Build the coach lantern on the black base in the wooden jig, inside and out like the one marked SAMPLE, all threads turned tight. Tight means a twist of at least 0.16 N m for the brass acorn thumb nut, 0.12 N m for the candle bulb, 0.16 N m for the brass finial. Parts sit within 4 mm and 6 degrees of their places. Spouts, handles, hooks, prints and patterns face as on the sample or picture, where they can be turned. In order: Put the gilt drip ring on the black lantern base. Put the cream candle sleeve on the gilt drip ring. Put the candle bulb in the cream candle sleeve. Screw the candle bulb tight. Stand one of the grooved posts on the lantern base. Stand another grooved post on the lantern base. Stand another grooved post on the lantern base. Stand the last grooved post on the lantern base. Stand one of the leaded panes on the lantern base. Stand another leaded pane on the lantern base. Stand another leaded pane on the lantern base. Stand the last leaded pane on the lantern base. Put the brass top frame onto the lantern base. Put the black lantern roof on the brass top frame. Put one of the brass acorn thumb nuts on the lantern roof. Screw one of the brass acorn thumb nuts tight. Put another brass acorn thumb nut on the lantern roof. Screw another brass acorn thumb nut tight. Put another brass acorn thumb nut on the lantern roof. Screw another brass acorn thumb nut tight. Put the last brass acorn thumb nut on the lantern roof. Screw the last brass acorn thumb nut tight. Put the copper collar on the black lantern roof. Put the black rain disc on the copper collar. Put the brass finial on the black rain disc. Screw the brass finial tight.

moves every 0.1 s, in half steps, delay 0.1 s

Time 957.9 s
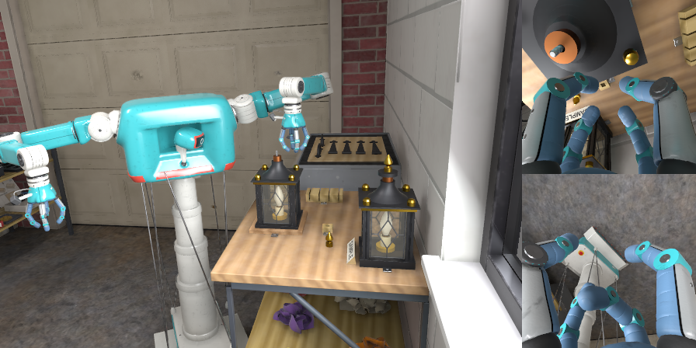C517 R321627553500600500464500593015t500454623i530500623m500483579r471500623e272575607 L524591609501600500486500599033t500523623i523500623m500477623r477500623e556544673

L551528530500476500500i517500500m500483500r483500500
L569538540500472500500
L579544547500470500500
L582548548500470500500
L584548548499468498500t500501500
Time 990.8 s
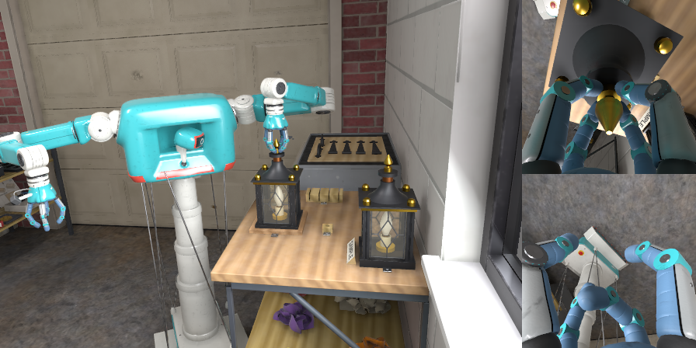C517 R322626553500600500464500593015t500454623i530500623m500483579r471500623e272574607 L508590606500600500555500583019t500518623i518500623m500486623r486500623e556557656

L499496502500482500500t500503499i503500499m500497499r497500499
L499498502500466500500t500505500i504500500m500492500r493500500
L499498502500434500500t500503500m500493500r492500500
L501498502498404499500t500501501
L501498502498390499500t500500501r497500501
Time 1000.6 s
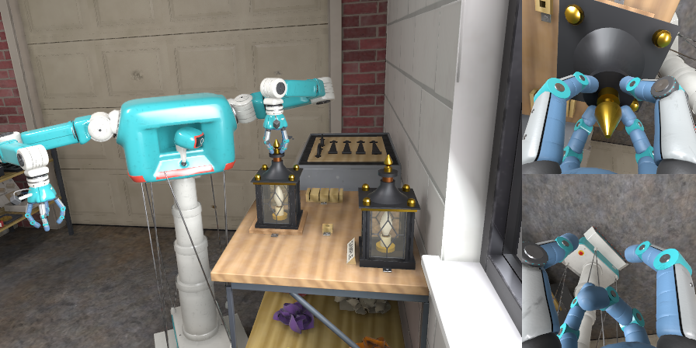C517 R321627553500600500464500593015t500454623i530500623m500483579r471500623e272574607 L507590606500600500439500421033t500523623i523500623m500477623r477500623e555548660

L499496502500388500500
L498498501500388500500
L500498500500386500500
L501498502500386500500e497486505
L501498502499386498500
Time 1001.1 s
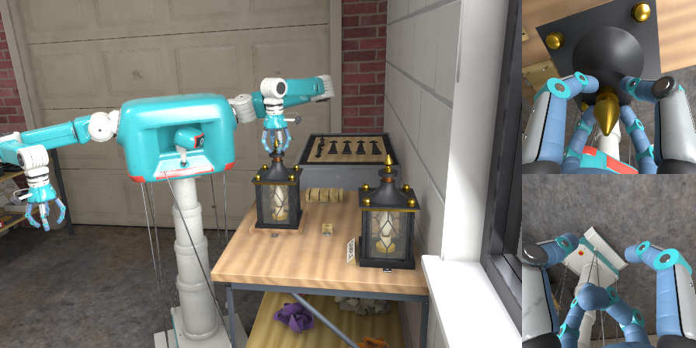C517 R321626553500600500464500593015t500454623i530500623m500483579r471500623e272574607 L507590606500600500538500408033t500523623i523500623m500477623r477500623e555546661

L499498502499388498500
L498498501498388501500
L500498500498386501500
L501496502500386500500
L501496502500390500500
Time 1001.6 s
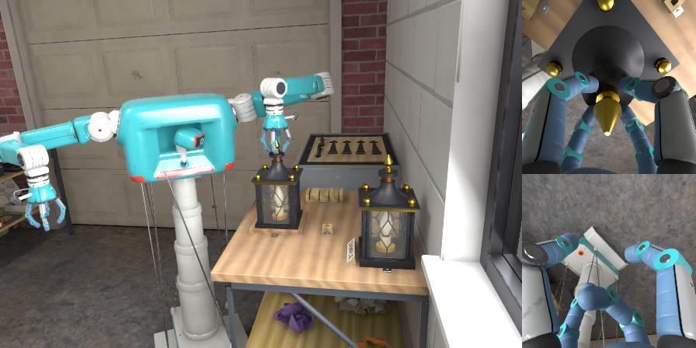C517 R321626553500600500464500593015t500454623i530500623m500483579r471500623e272574607 L507590606500600500599500486033t500523623i523500623m500477623r477500623e555543661

L500498500500406500500
L500498500500428500500e499490502
L498498501500458500500
hold
hold
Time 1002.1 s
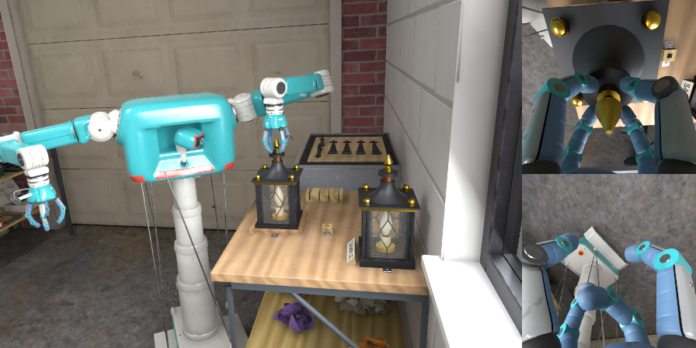C517 R321626553500600500464500593015t500454623i530500623m500483579r471500623e272574607 L507590606500600500587500549033t500523623i523500623m500477623r477500623e554541662

hold
L501498502500502500500t500496500i495500500m500505500r505500500
L501498502500504500500
L501496502500504500500t500496500i495500500m500505500r505500500
L500496500500504500500t500496500i495500500m500505500r505500500
L500498500500504500500t500496500i495500500m500505500r505500500
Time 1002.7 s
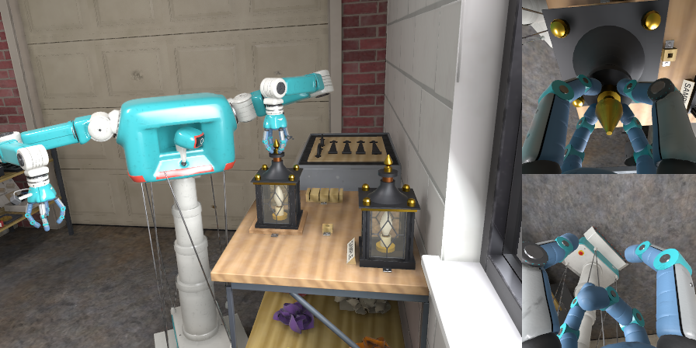C517 R321626553500600500464500593015t500454623i530500623m500483579r471500623e272574607 L507590606500600500588500547025t500520623i519500623m500481623r481500623e554541662

L500498500500504500500t500496501i499500500m500505500r505500500
L501498502500504500500t500501500m500506500r505500500
L500498500500512500500t500499499i496500498m500503499r502500499
L499500502500546500500t500488493i479500489m500518489r517500490
L501500502500582500500t500479488i469500480m500529479r528500480
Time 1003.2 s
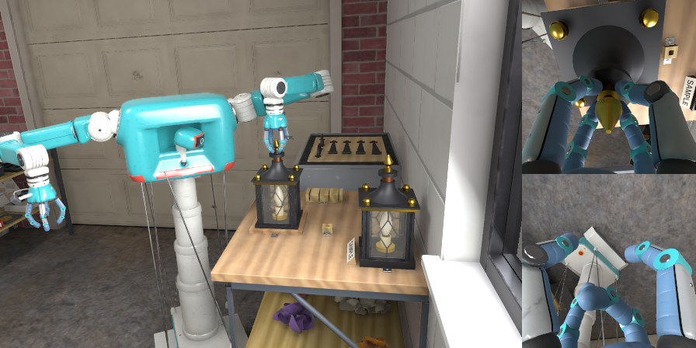C517 R321626553500600500464500593015t500454623i530500623m500483579r471500623e272574607 L507590606500600500591500542020t500518623i518500624m500485624r485500624e554541662

L501498502500602500500t500479488i469500479m500529479r528500479
L501496502500610500500t500478486i467500476m500531476r531500476
L501496502500612500500t500476484i465500472m500534473r533500473
L502496499500614500500t500481488i471500480m500528480r527500481
L502496499500614500500t500479487i468500477m500531477r530500478e500502500
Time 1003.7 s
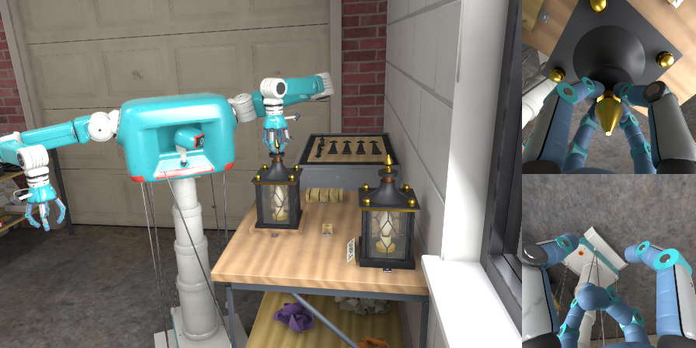C517 R321626553500600500464500593015t500454623i530500623m500483579r471500623e272574607 L507590606500600500589500455015t500515622i515500623m500487623r487500622e555544661

L502496499500612500500t500477484i465500472m500534472r533500473
L502496499500612500500t500474481i462500468m500536468r536500469
L501496498498614501500t500474482
L501496498498614501500
L501496498500614500500t500475482
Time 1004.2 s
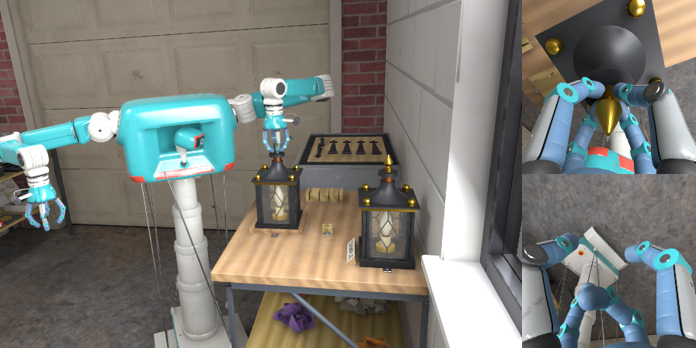C517 R321626553500600500464501593015t500454623i530500623m500483579r471500623e272575607 L507590607500600500506500400015t500514622i515500623m500487623r487500622e555546661

L501496498500612500500
L501494496500614500500e501504498
L499494496500614500500
L499496496500614500500
L499496496499612502500
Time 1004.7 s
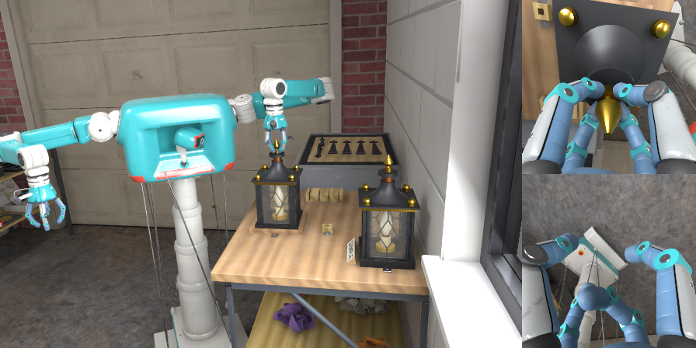C517 R321626553500600500464501593015t500454623i530500623m500483579r471500623e272574607 L508590607501600501416501445015t500515622i515500623m500487623r487500622e555548660

L499494496499612502500
L499494496500614500500
L497494497500614500500m499536469
L497494497500614500500e501506496
L497494497500614500500
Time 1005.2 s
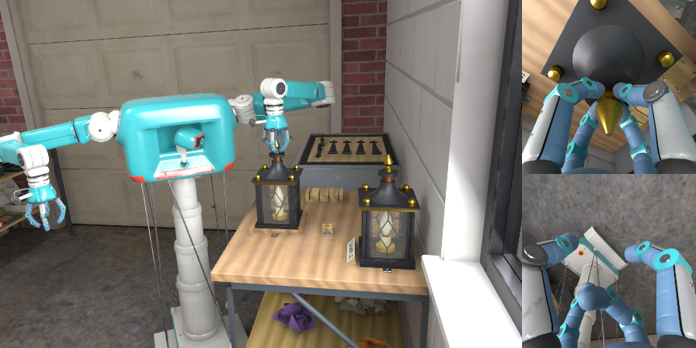C517 R322626553500600500464500593015t500454623i530500623m500483579r471500623e272575607 L508591607500600500410500544015t500515622i515500623m500487622r487500622e556552659

L498494499500614500500
L498494499501612502500
L498494499501612502500
L498494499500614500500t500477484i465499472m499533474r533499474
L498494501500610500500t500474482i462499468m499535470r535499470e498508492
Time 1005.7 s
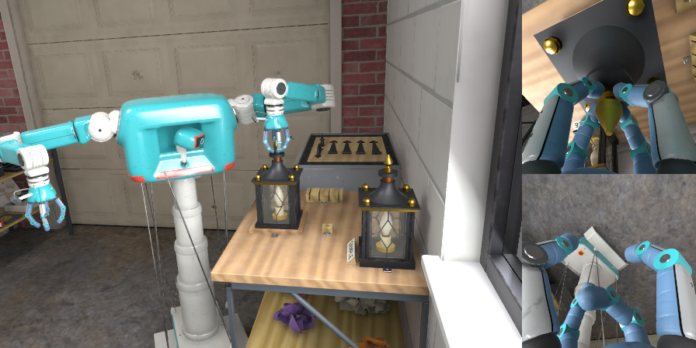C517 R322626553500600500464500593015t500454623i530500623m500483579r471500623e272574607 L508591606499600500493500600015t500515622i515500623m500487622r487500622e556555658

L498494501500600500500t500479487i468499476m499530478r530499478
L498494501500562500500t500482489i471499480m499527482r527499482
Li471499480m498527482r527499482
Lt500481489i471499480m498527482r527499482
Li470499480m498527482r527499481
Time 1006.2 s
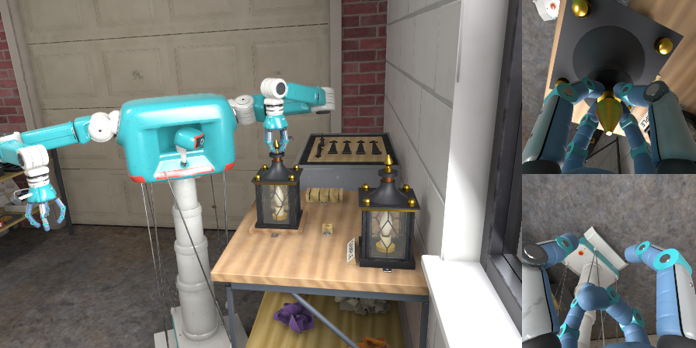C517 R322626553500600500464500593015t500454623i530500623m500483579r471500623e272575607 L508590606500600500558500582015t500515622i515500623m500487623r487500622e556557657

Li470499480m498527482r527499481
Li470499479m498527481r527499481
L498494501i470499479m498527481r527499481
L498492501i470499479m498527481r527499481
Li470499479m498527482r527499481
Lt500478486i467499475m498530478r530499477
Lt500476483i464499471m498533474r533499473
Lt499473481i462499467m498535470r536499469
Lt500485492i477499487m499520488r521499488
L498492501500498500500t500501500i500500501m500500501r500500501
Lt500502500i501500500m500498500r498500500
L498494501500496500500t500503500i502500500m500497500r497500500
L499496502500488500500t500503500i503500499m500497499r497500499
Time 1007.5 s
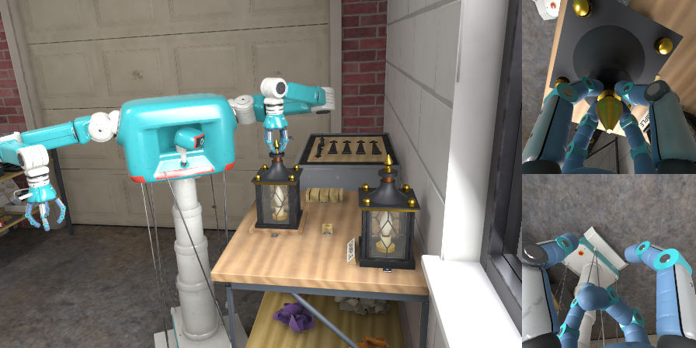C517 R322626553500600500464500593015t500454623i530500623m500483579r471500623e272575607 L508590606500600500556500583019t500518623i517500624m500485624r485500624e556557657

L499500502500476500500t500505500i506500499m500493500r493500499
L501500502499452498500t500505500m500493500
L501500502499418498500t500502500r495500500
L501498502500396500500
L499498502500388500500e500480508
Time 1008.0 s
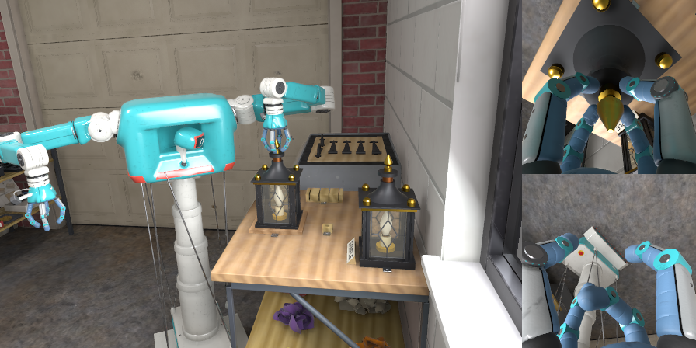C517 R321626553500600500464500593015t500454623i530500623m500483579r471500623e272575607 L507590606500600500522500598032t500523623i523500623m500478623r478500622e556556657

L498498501498386501500
L500498500498388501500t500501500
L501498502500386500500
L501496502500386500500
L500498500500388500500
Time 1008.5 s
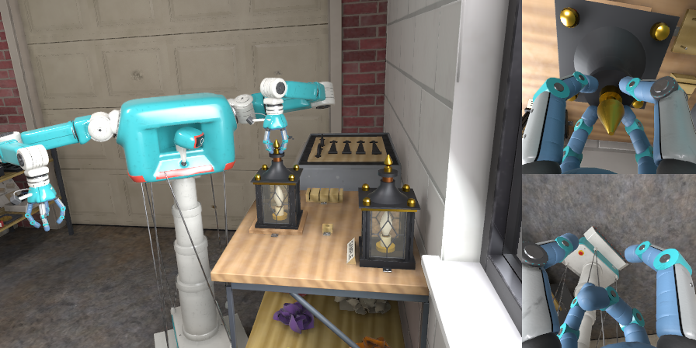C517 R321626553500600500464500593015t500454623i530500623m500483579r471500623e272574607 L507590606500600500427500569033t500523623i523500623m500477623r477500623e556552658

L498498501500388500500
L499498502500386500500
L501496502498386499500e498484507
L501498502498386499500
L499498502500386500500
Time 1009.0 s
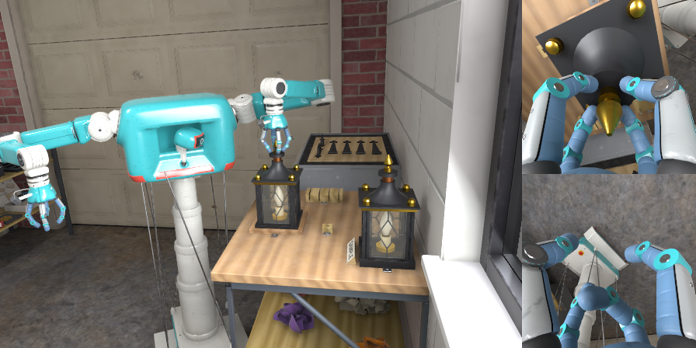C517 R321626553500600500464500593015t500454623i530500623m500483579r471500623e272574607 L507590606500600500404500472033t500524623i523500623m500477623r477500623e556549659

L498498501500388500500
L500496500500388500500
L501498502498388501500e498488507
L501498502498386501500
L499496502500386500500
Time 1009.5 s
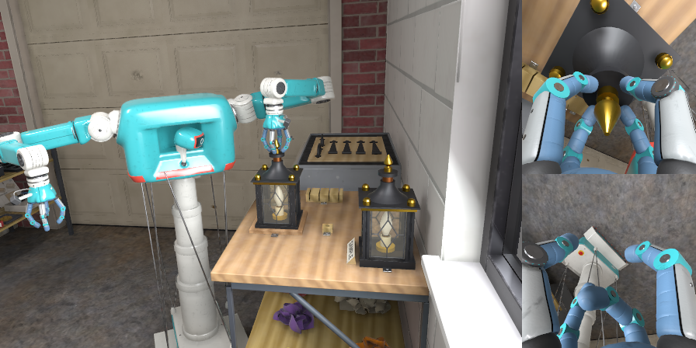C517 R321626553500600500464500593015t500454623i530500623m500483579r471500623e272574607 L507590606500600500476500403033t500524623i523500623m500477623r477500623e555546660

L500498500500386500500
L500498500500386500500
L500498500500386500500e497486503
L499498502500388500500
L499496502499388498500
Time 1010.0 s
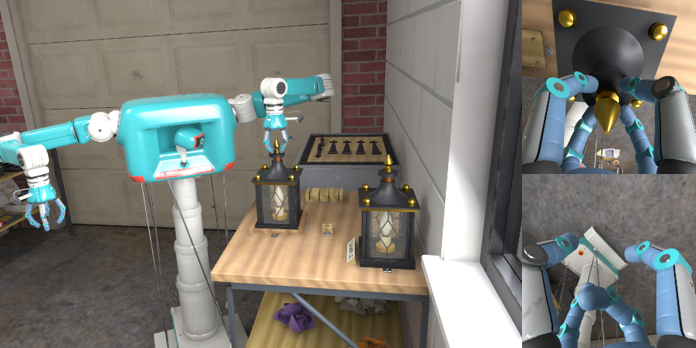C517 R322626553500600500464500593015t500454623i530500623m500483579r471500623e272575607 L507590606500600500572500431033t500524623i523500623m500477623r477500623e555544661

L501496502500388500500
L500498500500386500500
L500498500500398500500
L498498501500416500500
L499498502500444500500
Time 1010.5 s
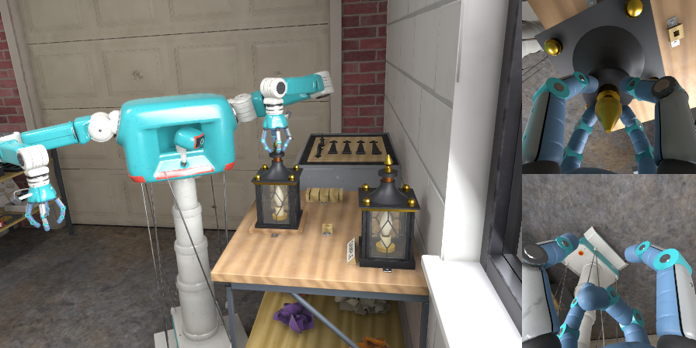C517 R321626553500600500464500593015t500454623i530500623m500483579r471500623e272575607 L507590606500600500597500524033t500524623i523500623m500477623r477500623e554542662

L501498502500474500500
hold
hold
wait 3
L498500501
hold
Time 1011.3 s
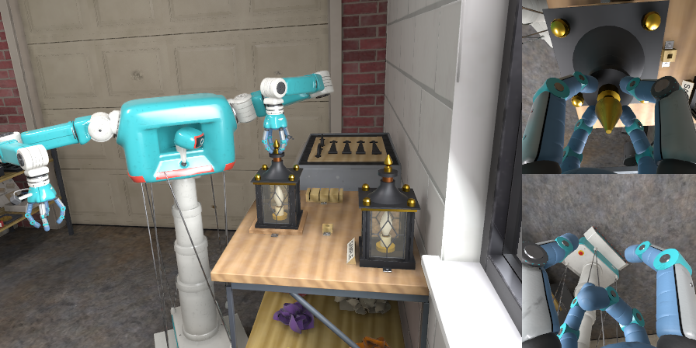C517 R321626553500600500464500593015t500454623i530500623m500483579r471500623e272575607 L508590606500600500588500548033t500524623i523500623m500477623r477500623e554542662

hold
L501498502
hold
Lt500497500i496500500m500504500r503500500
Lt500496500i495500500m500505500r504500500
L500498500500502500500t500496500m500505500
L500498500500504500500t500496500i495500500m500505500r504500500
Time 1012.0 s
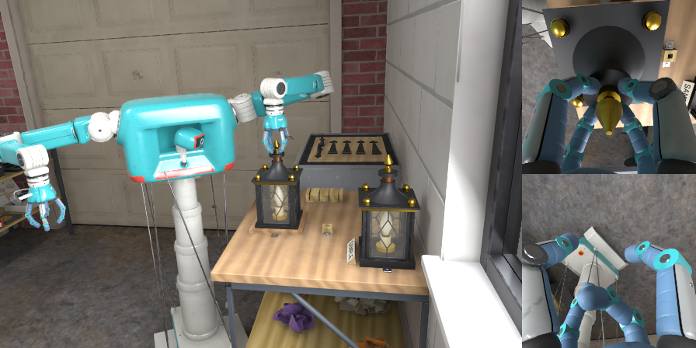C517 R321626553500600500464500593015t500454623i530500623m500483579r471500623e272575607 L507590606500600500588500548027t500521623i520500623m500480623r480500623e554542662

L499498502500504500500t500496500i495500500m500505500r504500500
L499496502500504500500t500496500i495500500m500505500r504500500
L500498500500504500500t500501500i501500500m500505500r504500500
L500498500500504500500t500499500i497500499m500503499r501500500
L501498502500508500500t500488494i481500490m500518490r516500492
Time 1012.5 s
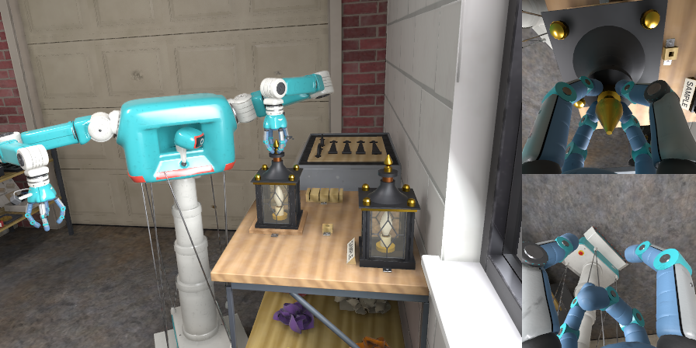C517 R321626553500600500464500593015t500454623i530500623m500483579r471500623e272575607 L507590606500600500590500545021t500518623i518500624m500484624r484500623e554542662

L501498502500528500500t500477487i468500479m500530479r528500481
L501498502500554500500t500479487m500529479e501498502
L501496502500582500500t500478486i467500476m500531476r529500479
L500496500500602500500t500481488i471500480m500528480r525500482
L500496500500610500500
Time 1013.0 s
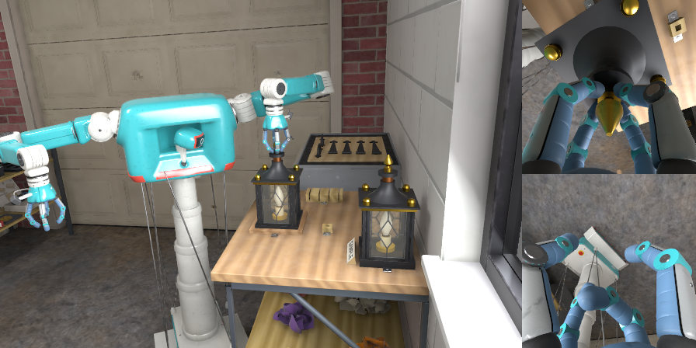C517 R321626553500600500464500593015t500454623i530500623m500483579r471500623e272574607 L507591606500600500600500499016t500515622i515500623m500486623r486500622e554542662

L500496500498614501500
L502496499498614501500t500479486i468500476m500531476r528500479
L502496499500614500500t500477484i465500472m500534472r531500475e500502500
L501496498500612500500t500475482i463500469m500536468r534500471
L499496498500612500500
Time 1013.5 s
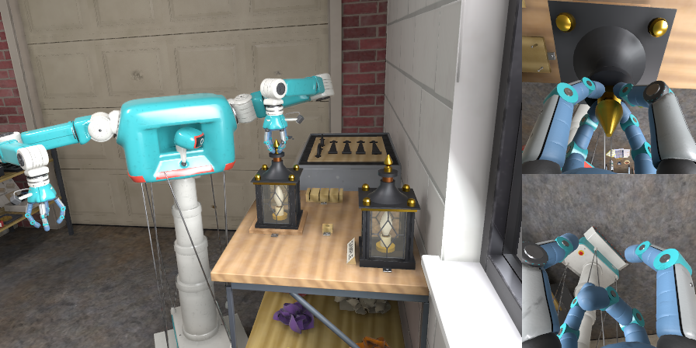C517 R321626553500600500464501593015t500454623i530500623m500483579r471500623e272575607 L507591607500600500549500413015t500515622i515500623m500486623r486500622e555544661

L499494498500612500500
L499494498498614501500
L499494498498614501500
L499494498500614500500
L499494498500614500500e501506498
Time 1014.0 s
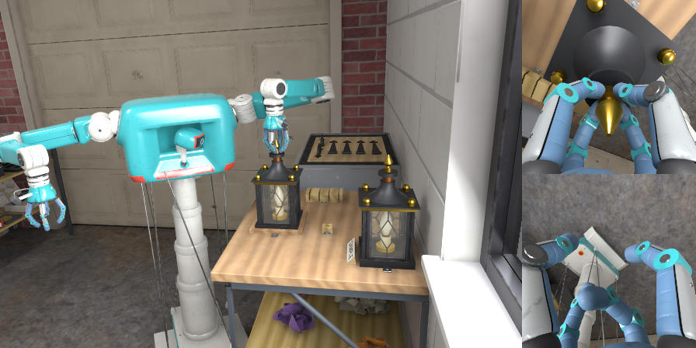C517 R322626553500600500464501593015t500454623i530500623m500483579r471500623e272575607 L508591607500600500450500413015t500515622i515500622m500486623r486500622e555547661

L499494498500614500500
L499494498500612500500
L498494499501614502500
L498494499501614502500
L498494499500612500500e501506498
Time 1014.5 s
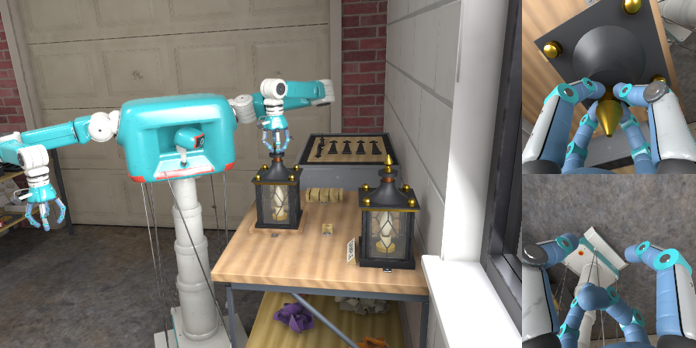C517 R322626553500600500464500593015t500454623i530500623m500483579r471500623e272574607 L508591607500600500400500500015t500515622i514500622m500486623r486500622e556550659

L498494499500612500500
L498494499501614502500
L498494499501614502500
L498494501500614500500
L498494501500614500500e501510496
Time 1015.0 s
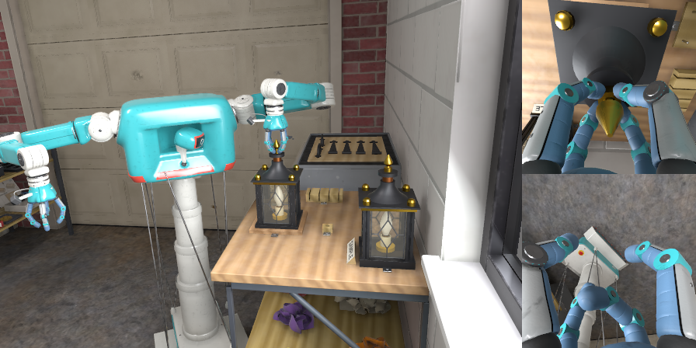C517 R322626553500600500464500593015t500454623i530500623m500483579r471500623e272575607 L508591606500600500449500586015t500515622i514500622m500487622r486500622e556553658

L498494501500612500500
L498494501500594500500
L498494501500572500500
L498494501500542500500
hold
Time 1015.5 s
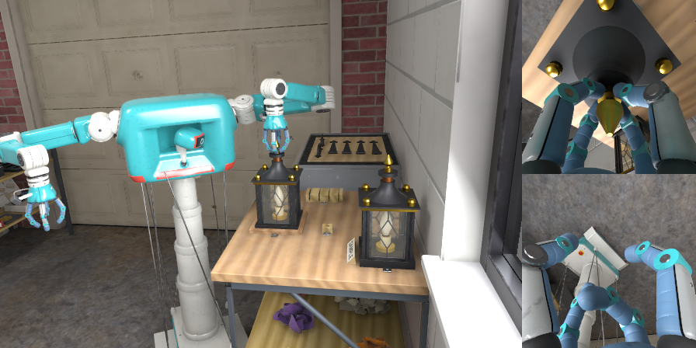C517 R322626553500600500464500593015t500454623i530500623m500483579r471500623e272574607 L508591606500600500528500596015t500515622i514500622m500487622r486500622e556556657

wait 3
Lt500487493i479500488m500521487r520500488
Lt500501500i499500500m500501500r501500500
Lt500501500i501500500m500499500r499500500
Lt500502500i502500500m500498500r498500500
Lt500502499i503500499m500497499r498500499
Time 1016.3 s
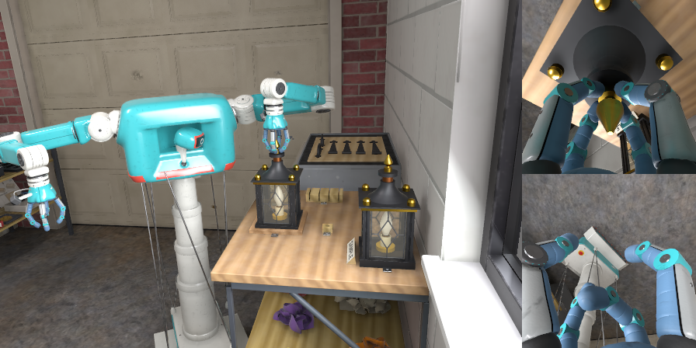C517 R321626553500600500464500593015t500454623i530500623m500483579r471500623e272574607 L507590606500600499530501595019t500517622i516500623m500485623r484500623e556556657

Lt500508500i509500500m500490500r492500500
Lt500518500i518500500m500481500r481500500
Lt500522501i523500500m500476500r477500500
Li518500500m500482500r482500500
Lt500508500m500489500
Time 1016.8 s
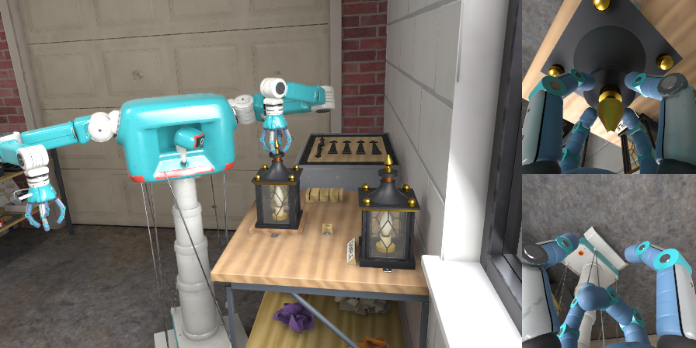C517 R321626553500600500464500593015t500454623i530500623m500483579r471500623e272574607 L507590606500600500531501595051t500534623i531500623m500469623r469500623e556556657

hold
hold
hold
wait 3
L500490500
L500478500
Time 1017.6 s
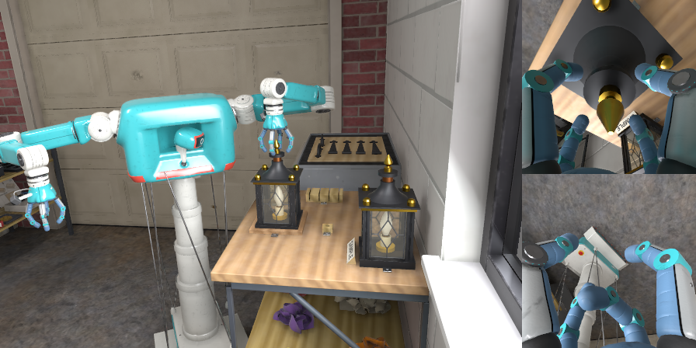C517 R321626553500600500464500593015t500454623i530500623m500483579r471500623e272574607 L507590606500600500531500595069t500542623i541500623m500459623r459500623e556556657

L501466502
L501460502e496472499
L501454502e494462502
L503450503e495464504
L512450505e496472507
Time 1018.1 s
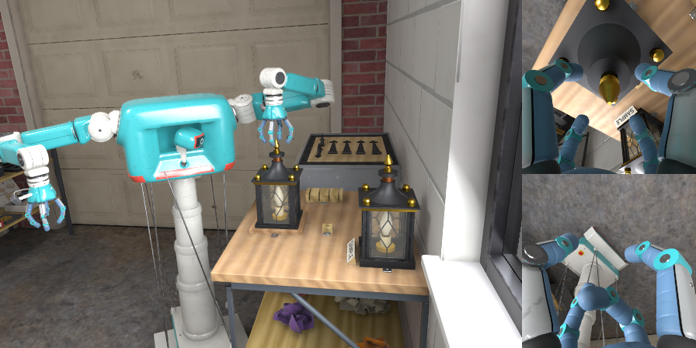C517 R321626553500600500464500593015t500454623i530500623m500483579r471500623e272575607 L508581606500600500531500595069t500542623i541500623m500459623r459500623e555550657

L521454508
L535462512
L549474516
L559484522
L568490525
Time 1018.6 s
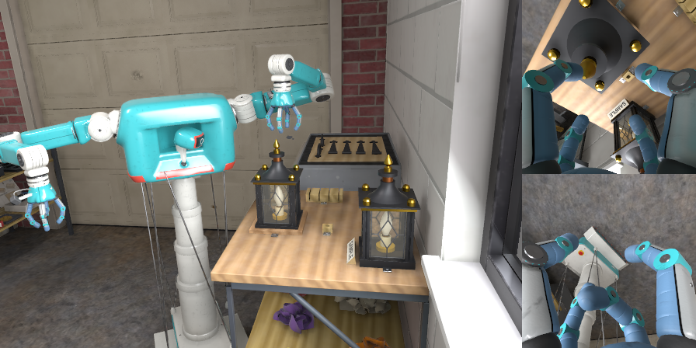C517 R321626553500600500464500593015t500454623i530500623m500483579r471500623e272574607 L517571609500600499531501595069t500542623i541500623m500459623r459500623e555545663

L563492522
L545496516
L526496509
hold
hold
